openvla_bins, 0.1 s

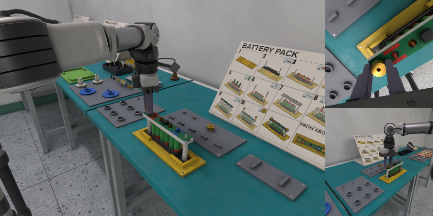R -44 0 697, 1 90 45, 24 43 -87, 23. Base. Camera 409, -1 -89 -45

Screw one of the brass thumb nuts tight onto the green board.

128 128 128 128 163 146 30 128 128 128
